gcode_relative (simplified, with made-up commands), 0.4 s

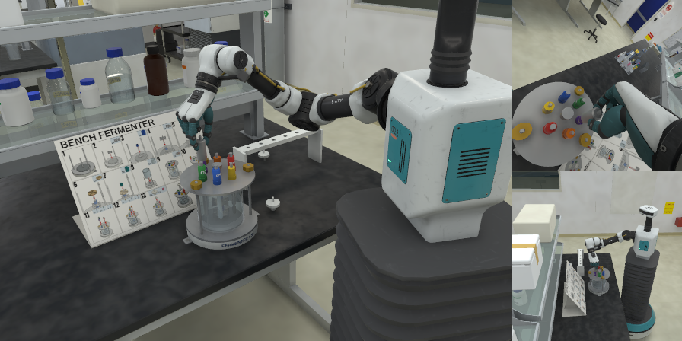R 447 -349 255, 0 0 -100, 70 71 0, 10, tips 15 29 124, 15 63 125, 7 45 63, -10 43 56, -22 42 51. Base. Camera 451 695 710, -12 -88 -46, -99 16 -4

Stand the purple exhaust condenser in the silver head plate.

G91 G1 X-0.8 Y-0.5 Z-10.8 A0.0 B0.0 C0.0 S0.0
